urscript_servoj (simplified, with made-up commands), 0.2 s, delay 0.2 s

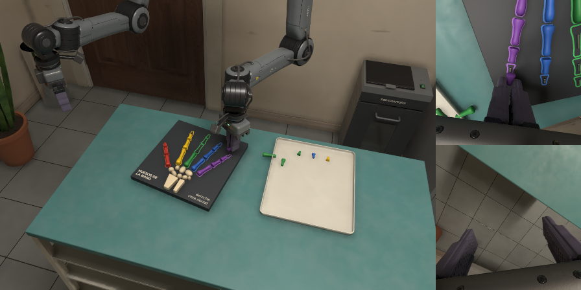R joints 29 3 0 79 9 -108 22, 583 -277 187, 0 0 -100, 52 85 0, 94. L joints -6 8 -16 104 43 -99 133, 380 237 64, 0 0 -100, -36 -93 0, 8. Torso joints 574. Base. Camera 1099 608 892, -60 -36 -72, -51 86 0
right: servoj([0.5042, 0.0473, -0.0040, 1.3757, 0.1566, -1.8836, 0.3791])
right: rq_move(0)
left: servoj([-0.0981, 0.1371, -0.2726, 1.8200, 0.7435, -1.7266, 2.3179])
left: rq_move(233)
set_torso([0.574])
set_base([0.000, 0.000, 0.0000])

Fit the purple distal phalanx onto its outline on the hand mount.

left: servoj([-0.0964, 0.1133, -0.2605, 1.7876, 0.7522, -1.6949, 2.3228])
left: rq_move(255)
